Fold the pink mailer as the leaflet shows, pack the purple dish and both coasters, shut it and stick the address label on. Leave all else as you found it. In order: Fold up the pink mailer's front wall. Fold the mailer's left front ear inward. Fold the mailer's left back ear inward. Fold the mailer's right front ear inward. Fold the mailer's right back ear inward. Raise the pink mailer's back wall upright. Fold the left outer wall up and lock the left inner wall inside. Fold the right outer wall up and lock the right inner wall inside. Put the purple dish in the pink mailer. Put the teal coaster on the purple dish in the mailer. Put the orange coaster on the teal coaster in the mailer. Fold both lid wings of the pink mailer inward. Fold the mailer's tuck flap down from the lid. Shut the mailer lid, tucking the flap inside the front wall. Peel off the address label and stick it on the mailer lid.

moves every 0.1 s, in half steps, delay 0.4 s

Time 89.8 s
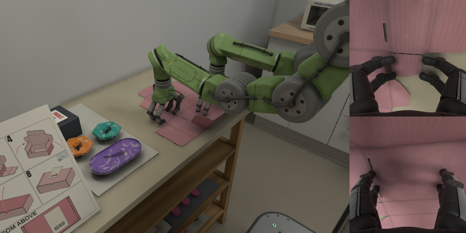C534 R541647488499600500431500427126t519426646i518574647m482574647r482426646e613588460 L492650469505600506435508424049t518534631i518469630m482469631r482533631e543590411

Ri500492502 L519472521505500494500t500492498i500508498m500508498r500491498e500494503
L522474526508500491500t500492498i500506498m500506498
L526480530512500490500t500494498i500502499m500502499r500493498
L532488536514500488500
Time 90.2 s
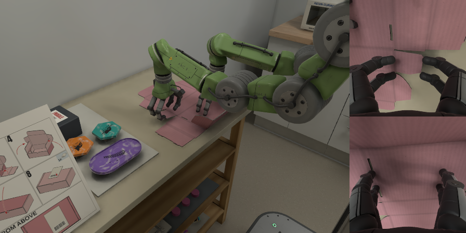C534 R541647488499600500431500427126t518425646i518574647m482573647r482425647e613588460 L493645470505600507435508424049t518534632i518469630m482469631r482533631e543589412

Rt500505502r500505501 L535500541514502485500i500498501m500498501
L540514545512502487500i500497501m500497501r500499502
Rt500505502 L543528548510500490500t500502503i500496501m500497501r500502503
Ri500492503m500499500 L541542547m500497501
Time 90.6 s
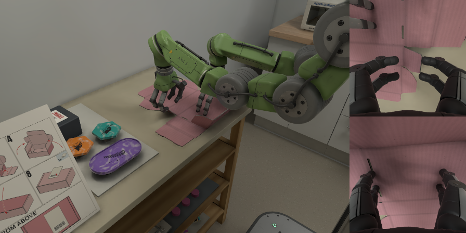C534 R541647488499600501431500428126t518425646i518573646m482573647r482425647e613588460 L496638474509599512436515425040t518532630i518476629m482476629r482530629e543586412

Rm500499500 L537540543i500497501m500497501r500507504
L521514525t500502501i500497501m500497501r500506503
Rm500499501 L503496500t500502501r500505502
Ri500491504 L482476469497500503500r500504501
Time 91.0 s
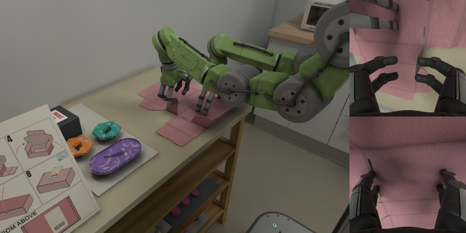C534 R541647488499600501431500428126t518426647i518574646m482574646r482426646e613588460 L504636483516597520437525427037t518527628i518473629m482473630r482523627e544586414

Rt500504501 L470460444492500506500i500499500m500499500
L476452429488500510500r500499499
Rr500503502 L490454428485500513500r500498499
Rm500498501 L498472455489500509500
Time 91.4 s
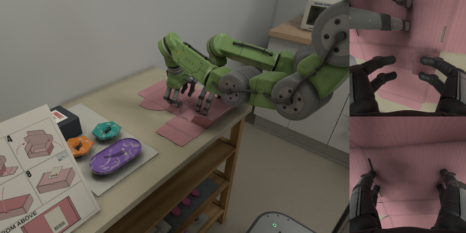C534 R541647488500600501431500427126t518426647i518575646m482575646r482426646e612588460 L508641487517596520437527427044t518530630i518470630m482470631r482532631e546587416

L500490486493500502500
Ri500491503
hold
Ri500490503
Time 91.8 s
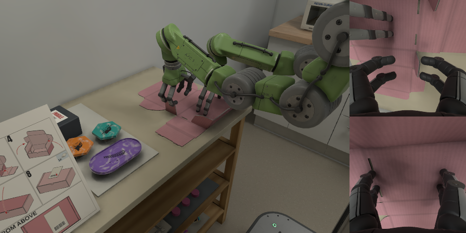C534 R541647488499600500431500427126t519426646i518574647m482574646r482426646e613588460 L503632473510599513436517425046t518531631i518469631m482469631r482532631e548586410

R508524500t500506501i500492501m500496500r500505500 Lt500503502i500496503m500496503r500503503
R502498510499494499500t500510501i500490501m500491500r500509500 Lt500506508i500491511m500491511r500509511
R496468521499490499500t500513500i500486500m500488500r500512500 L506500500t500512515i500489514m500489514r500510514
R508454538500486503500t500498500i500487500m500487500r500512500 L528496502497500503500t500510512i500490511m500490511r500510511
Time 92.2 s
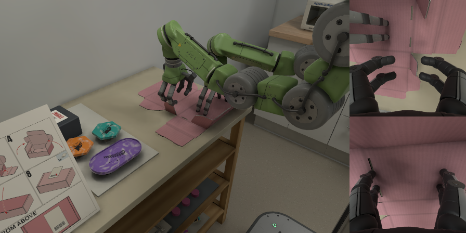C534 R541647488499600501431500427126t519426646i518574647m482574647r482426647e613588460 L503630471509599511436514425046t518531631i518469631m482469631r482532631e548585410

R533458550503484503500i500489500m500488500r500511500 L554492501493500507500i500494506m500494506
R560476559501484501500i500488500m500488500r500511500 L571496500492500509500
R573486565501484501500i500488500m500488500r500512500 L577506503489500509500
R577494567503482503500t500510502i500491501m500491501r500509501 L568530509489500509500t500502500
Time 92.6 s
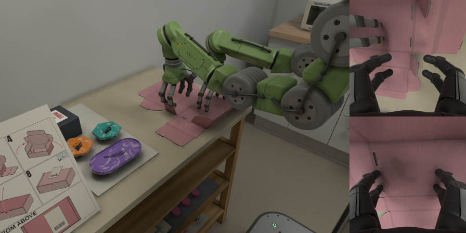C534 R540643492500600500435500424110t519437647i518562647m482564647r482436647e611587461 L504631472509599510436514425067t518541643i518458643m482458643r482542643e548585409

R576496565504482501500t500529502i500470497m500469497r500530497 L553552517492500506500
R578498560503478500500t500506500i500498500m500498500r500502500e538522506 L530566517494502503500e512512505
R582500552504474501500t500501498r500496500 L513568515
R589504539504472501500t500501497i500513500 L505562510500500500500
